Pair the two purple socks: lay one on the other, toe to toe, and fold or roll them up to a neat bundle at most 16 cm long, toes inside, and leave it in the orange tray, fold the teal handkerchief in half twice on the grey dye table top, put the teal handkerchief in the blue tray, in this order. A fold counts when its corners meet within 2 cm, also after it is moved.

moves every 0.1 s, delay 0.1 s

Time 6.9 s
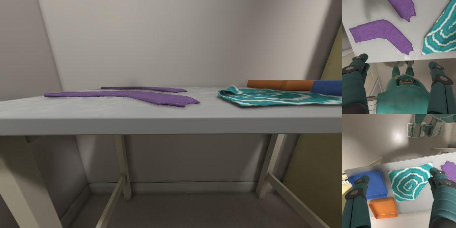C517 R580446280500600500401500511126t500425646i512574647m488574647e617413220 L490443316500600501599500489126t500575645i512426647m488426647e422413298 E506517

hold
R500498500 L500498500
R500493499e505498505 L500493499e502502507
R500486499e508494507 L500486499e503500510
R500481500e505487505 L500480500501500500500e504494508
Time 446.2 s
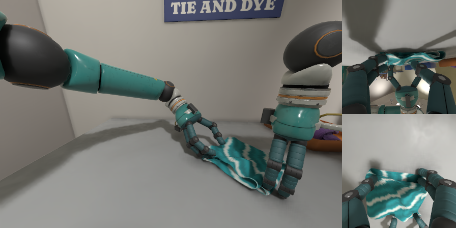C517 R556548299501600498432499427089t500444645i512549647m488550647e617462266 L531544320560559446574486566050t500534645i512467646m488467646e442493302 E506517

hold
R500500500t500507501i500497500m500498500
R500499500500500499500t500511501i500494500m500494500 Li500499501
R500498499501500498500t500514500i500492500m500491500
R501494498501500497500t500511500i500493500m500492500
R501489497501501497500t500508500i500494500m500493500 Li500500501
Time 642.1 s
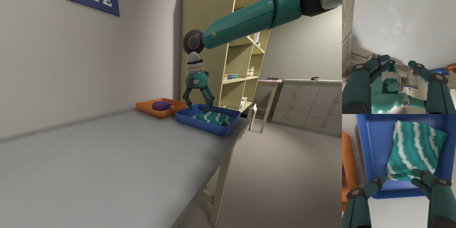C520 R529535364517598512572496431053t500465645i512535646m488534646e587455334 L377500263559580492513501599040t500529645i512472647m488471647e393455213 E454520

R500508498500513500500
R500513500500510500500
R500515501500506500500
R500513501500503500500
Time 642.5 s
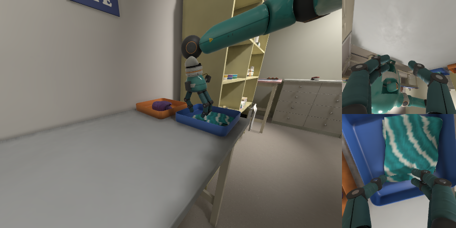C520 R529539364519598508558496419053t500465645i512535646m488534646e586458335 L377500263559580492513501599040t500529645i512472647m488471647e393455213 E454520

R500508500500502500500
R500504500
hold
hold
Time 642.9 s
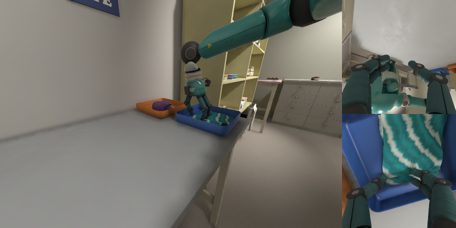C520 R529542364520598508556496417053t500465645i512535646m488534646e585460336 L377500263559580492513501599040t500529645i512472647m488471647e393455213 E454520

hold
R500502500501500500500
R500505500501501500500
R500506500501501501500
R500506501
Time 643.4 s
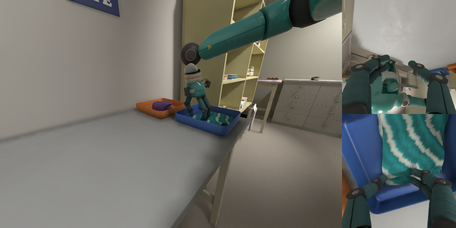C520 R529544364519598509555496417053t500465645i512535646m488534646e585461336 L377500263559580492513501599040t500529645i512472647m488471647e393455213 E454520

R500506501501500500500
R500506500501501500500
R500504500
Rm500500501
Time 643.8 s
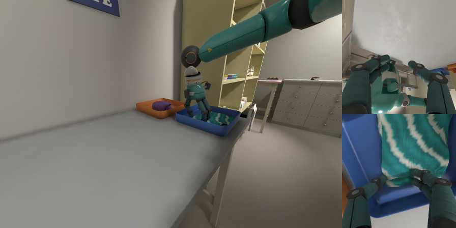C520 R529545364519598510554498416053t500465645i512535646m488534646e585461336 L377500263559580492513501599040t500529645i512472647m488471647e393455213 E454520

hold
hold
R500504500500500500500
R500504500499500500500
Rm500500502
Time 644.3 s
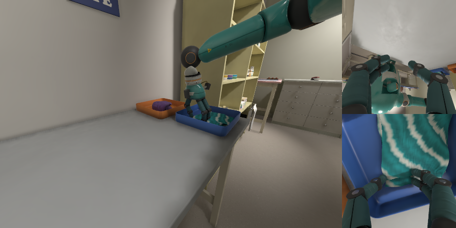C520 R529545365519598509554497416053t500465645i512535646m488535646e584462337 L377500263559580492513501599040t500529645i512472647m488471647e393455213 E454520

hold
hold
R500504500500500500500
R500504500499500499500
hold
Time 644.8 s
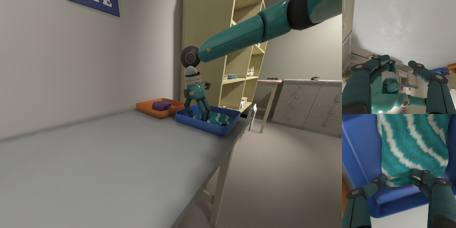C520 R529545365519598508554496416053t500465645i512535646m488534647e584462337 L377500263559580492513501599040t500529645i512472647m488471647e393455213 E454520

hold
hold
R500504500500500500500
R500504500499500500500t500497501i500502500m500503501
R501504499t500496501m500504501
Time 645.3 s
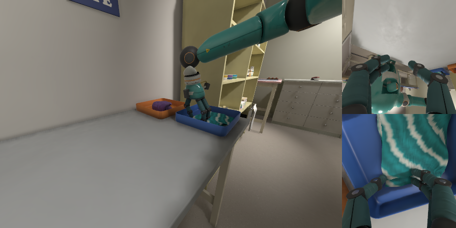C520 R529545365520598507554495416053t500465645i512535646m488534647e584462337 L377500263559580492513501599040t500529645i512472647m488471647e393455213 E454520

R502504498t500494500i500504500m500506500
R502504497t500493500m500507500
R502504497500500500500t500493500i500503500m500507500
R502504497t500491501i500504500m500507500
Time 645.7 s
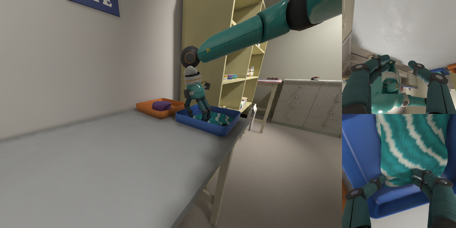C520 R530545364520598506554494416059t500462645i512538646m488538647e584462337 L377500263559580492513501599040t500529645i512472647m488471647e393455213 E454520

R502504497500500500500t500492501m500507500
Rt500493501
Rt500494500
R501499500m500502500
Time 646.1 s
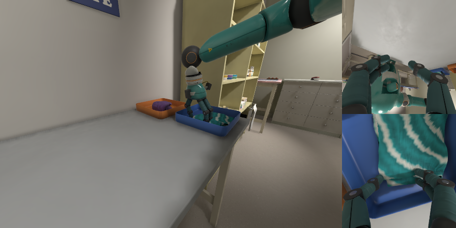C520 R530545363519598507554496416069t500457646i512541646m488544647e585461336 L377500263559580492513501599040t500529645i512472647m488471647e393455213 E454520

R501494500i500499500m500503500
R500488500t500499500i500499500m500501500
R498485500500501500500t500502500i500501500m500499500
R495484504i500503500m500498500
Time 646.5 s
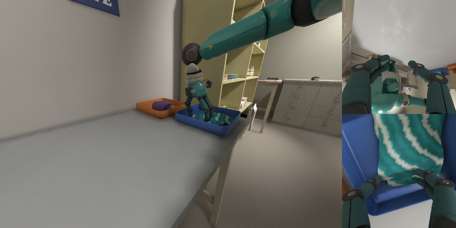C520 R530543363520598507554495416074t500453646i512541646m488547647e585460336 L377500263559580492513501599040t500529645i512472647m488471647e393455213 E454520

R493485508m500498500
R491486510
R491486511m500499500
R494491507
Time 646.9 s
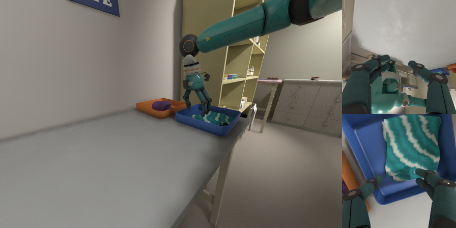C520 R528536366520598507554495416073t500454646i512543646m488545647e584460336 L377500263559580492513501599040t500529645i512472647m488471647e393455213 E454520

hold
hold
hold
R500500501500497500500t500494500i500506500m500505500
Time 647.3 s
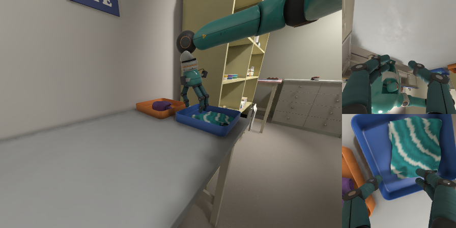C520 R526534368520598507554495416073t500454646i512544646m488545647e583460337 L377500263559580492513501599040t500529645i512472647m488471647e393455213 E454520

R500500502499494500500
R500499502497490500500i500505500
R501499502495486500500
R501499503495484500500m500501500
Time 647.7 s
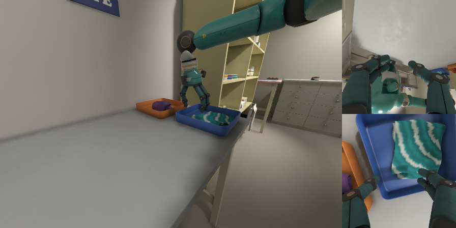C520 R526533368519598506563493423083t500449646i512549647m488549647e583460337 L377500263559580492513501599040t500529645i512472647m488471647e393455213 E454520

R500498503495483499500
R500498503494483499500
R500498503494483500500
R500498503494483500500
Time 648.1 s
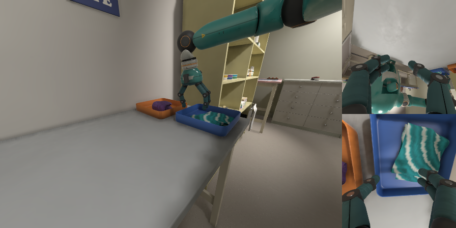C520 R526533370519598502580486442084t500449646i512549647m488549647e582460337 L377500263559580492513501599040t500529645i512472647m488471647e393455213 E454520

R500498503495483500500
R500498503495483500500
R501499503494483500500
R501499503494483499500
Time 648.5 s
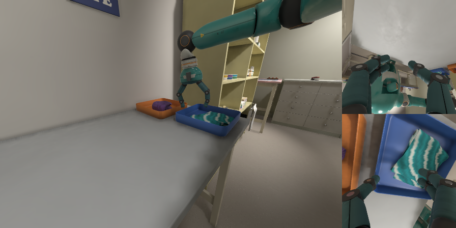C520 R526532371518598499592482466084t500449646i512549647m488549647e581461338 L377500263559580492513501599040t500529645i512472647m488471647e393455213 E454520

R500499503495483499500
R500499504494484500500e495499502
R501499504492484501500
R501500504491485501500
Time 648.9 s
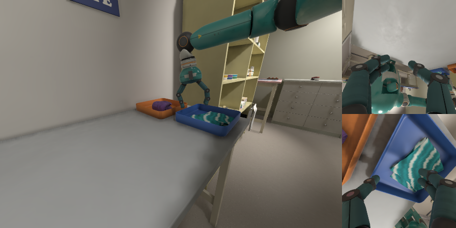C520 R527531372519598494598480492084t500449646i512549647m488549647e579462339 L377500263559580492513501599040t500529645i512472647m488471647e393455213 E454520

R501502504490485501500
R500503504490485501500
R500503504490485501500
R501503504490485501500
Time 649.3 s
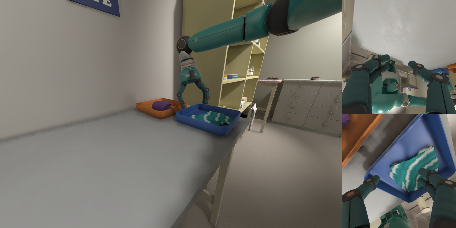C520 R527532374520597483597483517084t500449646i512549647m488549647e576464340 L377500263559580492513501599040t500529645i512472647m488471647e393455213 E454520

R501502504490486501500
R501502504490486501500
R500503504489485501500
R500503504489485500500
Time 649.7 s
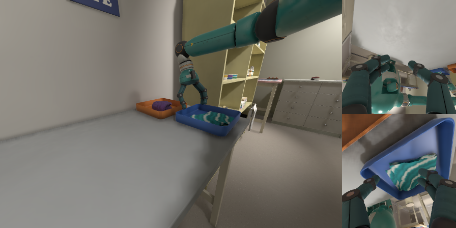C520 R527533375523593473591489540084t500449646i512549647m488549647e571468342 L377500263559581492513501599040t500529645i512472647m488471647e393455213 E454520

R500503504490485500500
R501502504491486501500
R501502503491487501500
R500502503493490501500e486500502
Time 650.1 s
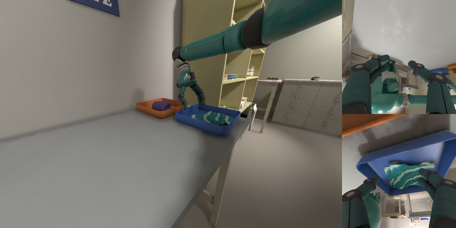C520 R528534377529589464580498560084t500449646i512549647m488549647e563472344 L377500263559580492513501599040t500529645i512472647m488471647e393455213 E454520

R500501502496494500500
R500500501498497500500
hold
hold
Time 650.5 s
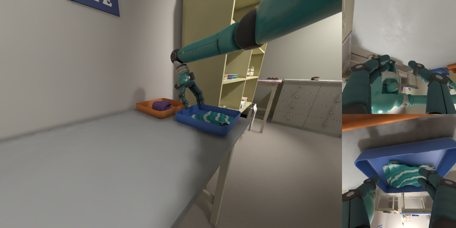C520 R528534377532587461574503567084t500449646i512549647m488549647e558472344 L377500263559580492513501599040t500529645i512472647m488471647e393455213 E454520

hold
R501500500502500501500t500506500i500495500m500496500
R502500501504500503500
R505500502507499506500i500495500m500496500
R506500502509499508500i500496500m500495500
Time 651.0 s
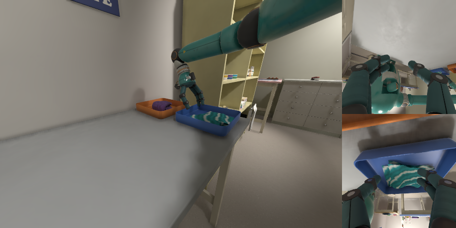C520 R528534378530588464574502567077t500453646i512546647m488547647e561471344 L377500263559580492513501599040t500529645i512472647m488471647e393455213 E454520

R507499502511499509500t500501500i500497500
R507500502511499509500t500501500
R508500502511499509500t500498500m500499500
R507500503511498510500t500504500i500495500m500496500
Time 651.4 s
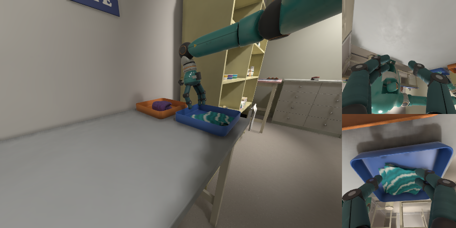C520 R531534379519596479573501568071t500455646i512543647m488543647e574466341 L377500263559580492513501599040t500529645i512472647m488471647e393455213 E454520

R507500503511498510500t500503500i500499500m500499500
R507501502511499509500t500505500i500497500m500497500
R507505501509499508500t500501500i500502500m500501500
R506509500507499507500t500499500
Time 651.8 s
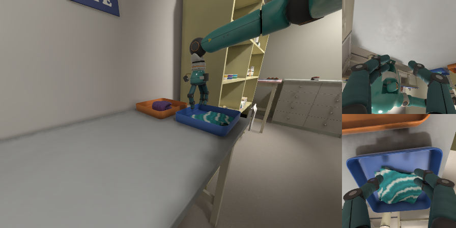C520 R533535380505600496571499570066t500457646i512540647m488541647e585458336 L377500263559580492513501599040t500529645i512472647m488471647e392455213 E454520

R504512500504500505500t500499500
R503514499502501504500
R502512499
R502507500501501501500
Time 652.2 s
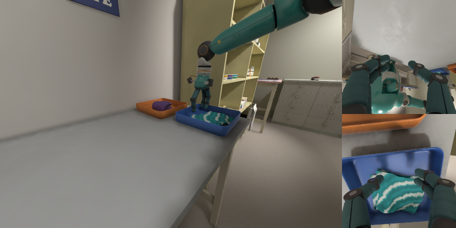C520 R535540380497600503571500570067t500457646i512542647m488541647e590455333 L377500263559580492513501599040t500529645i512472647m488471647e392455213 E454520

R501504500
hold
hold
hold
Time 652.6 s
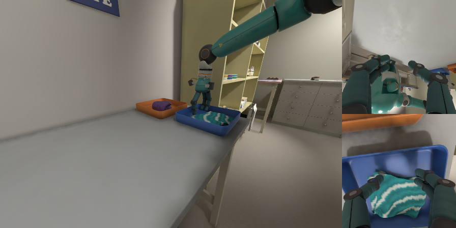C520 R536542380496600504572500570067t500457646i512542647m488541647e590455332 L377500263559580492513501599040t500529645i512472647m488471647e393455213 E454520

R500503500500498500500
R500507500500497500500
R500507500500499500500
R501506499501502500500
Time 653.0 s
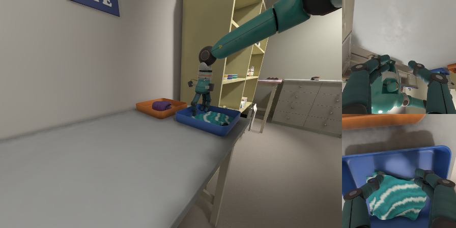C520 R536544380496600504570500571067t500457646i512542647m488541647e590456333 L377500263559580492513501599040t500529645i512472647m488471647e393455213 E454520

R501505499
R501504500500501500500
R500505500
R500506500m500501500
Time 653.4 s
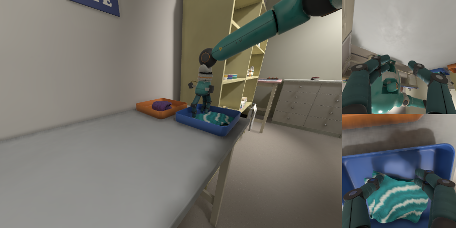C520 R536545380496600504572500570068t500457646i512542647m488541647e590456333 L377500263559580492513501599040t500529645i512472647m488471647e393455213 E454520

hold
hold
R501505500500500499500
hold
hold
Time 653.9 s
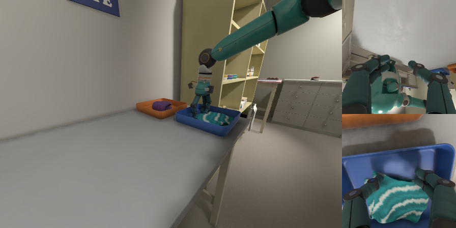C520 R536545380497600505572499570068t500457645i512542647m488541646e590457333 L377500263559580492513501599040t500529645i512472647m488471647e393455213 E454520

hold
Rt500497500i500503500m500504500
R500505499500501500500t500496500m500505500
Rt500494500i500503500m500507500
R500505499t500493500i500503500m500508500
R499505499500501500500t500493500i500503500m500508501
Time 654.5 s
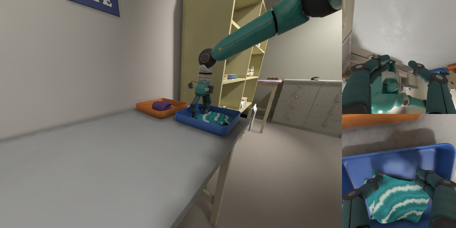C520 R536545380496600505572499569072t500455645i512544647m488544646e590457333 L377500263559580492513501599040t500529645i512472647m488471647e393455213 E454520

R499504498t500491500i500505500m500510501
Ri500503500
R500505499499501500500t500490500i500505500m500512500
R500505499499501500500t500493500m500511500
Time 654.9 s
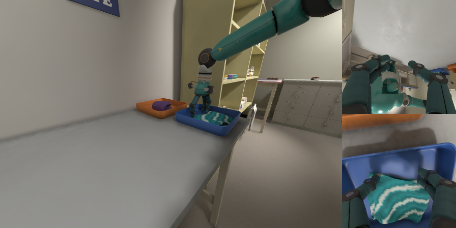C520 R535545380496600505573499568085t500447645i512549647m488549647e590457333 L377500263559580492513501599040t500529645i512472647m488471647e393455213 E454520

hold
R501503500m500505500
R501499500t500501500
R501494500t500499500i500503500m500503500
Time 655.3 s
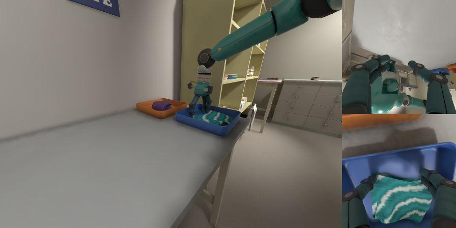C520 R535545379497600505574499568097t500441645i512552647m488558647e590457333 L377500263559580492513501599040t500529645i512472647m488471647e393455213 E454520

R500488501t500501500m500502499
R499484502t500502500m500497500
R496484504500501500500m500495500
R493485506
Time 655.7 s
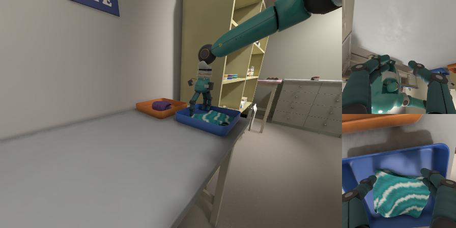C520 R535541380497600504574499568098t500442645i512554647m488560646e590455332 L377499263559581492513501599040t500529645i512472647m488471647e392455213 E454520

R491486506
R490486506
R494491504m500499500
R498497502
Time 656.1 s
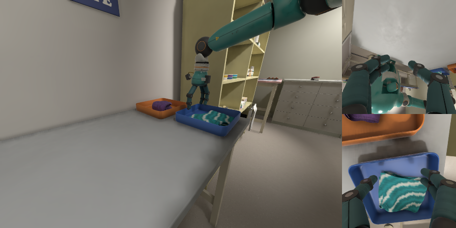C520 R531535382497600505574499567095t500443645i512554647m488556646e589455333 L377500263559580492513501599040t500529645i512472647m488471647e393455213 E454520

hold
R500501500
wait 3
R500501500
hold
hold
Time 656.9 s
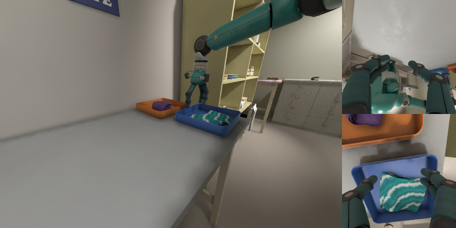C520 R531534383497600505574499567095t500443645i512554647m488555646e588456334 L377500263559580492513501599040t500529645i512472647m488471647e393455213 E454520

hold
R500501500t500505500i500495500m500494500
R501501500500501500500
R502502501500503500500i500495500m500495500
R503503502500504499500t500503500i500495500m500494500
R503504502501505499500i500495500
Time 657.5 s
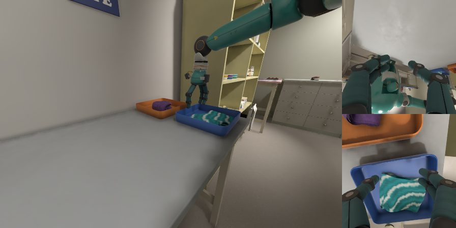C520 R531534383497600505575499566085t500448645i512550647m488550646e588456334 L377500263559580492513501599040t500529645i512472647m488471647e393455213 E454520

R503504501501505499500t500503500
R503504501500505499500t500503500
R503505502500505499500t500499500
R503508501500504499500t500504500i500496500m500496500
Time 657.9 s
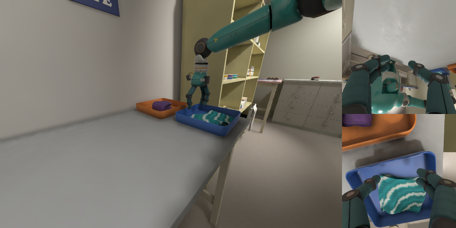C520 R533536384499600506580498560078t500451645i512546647m488546646e588456334 L377500263559580492513501599040t500529645i512472647m488471647e393455213 E454520

R503510500500503499500t500503500i500500499m500500501
R503512500501503499500t500505500i500497500m500497500
R503512500501503500500t500501500i500502500m500502500
R502509500500502500500
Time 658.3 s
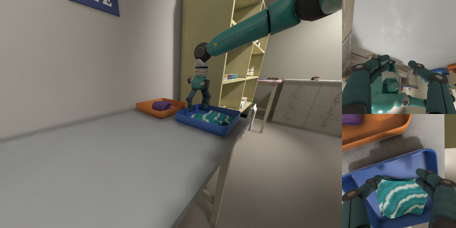C520 R534540384501600506583496555073t500454645i512544646m488544647e588458334 L377500263559580492513501599040t500529645i512472647m488471647e393455213 E454520

R502506500t500499500m500502500
hold
hold
hold
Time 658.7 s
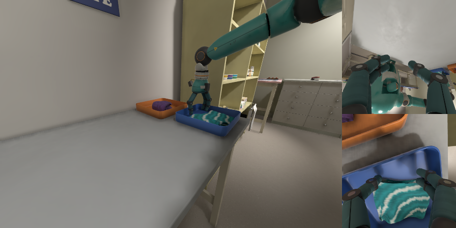C520 R535543384501600506584496554074t500454645i512545646m488545647e588459334 L377500263559580492513501599040t500529645i512472647m488471647e393455213 E454520

hold
hold
R500499501
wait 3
R500502499500498500500
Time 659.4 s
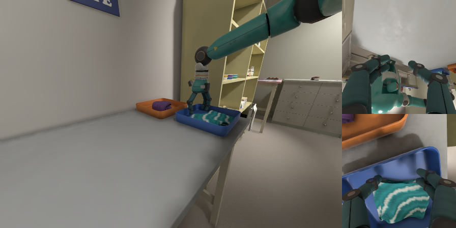C520 R535543384501600506584496554075t500454645i512545646m488545647e588459334 L377500263559580492513501599040t500529645i512472647m488471647e393455213 E454520

R501503498500496500500
R503503497500494501500
R504502495499492502500
R505501495499492502500
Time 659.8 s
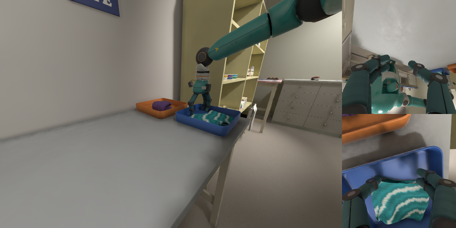C520 R536544383500600506580497560075t500454645i512545646m488545647e588458334 L377500263559580492513501599040t500529645i512472647m488471647e393455213 E454520

R504501495499494502500
R502503497499496501500
R501505499
R500505500500500499500
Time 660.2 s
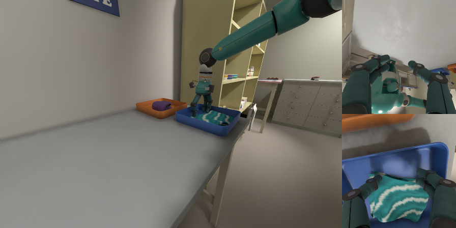C520 R537545381497600504575500566075t500454645i512545646m488545647e590457333 L377500263559580492513501599040t500529645i512472647m488471647e392455213 E454520

R500505500
R500505500500500499500
hold
hold
R499505499t500497500i500502500m500503500
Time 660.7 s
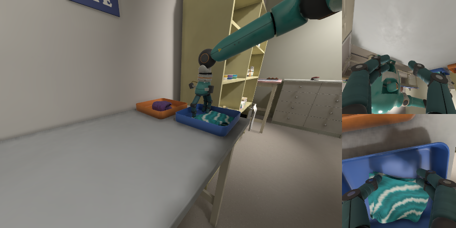C520 R537545382498600505575498566075t500454645i512545646m488545646e590458333 L377500263559580492513501599040t500529645i512472647m488471647e393455213 E454520

R498505498t500495500i500504500m500505500
R497505497t500494501m500506501
R497505497t500494501
Rm500505501
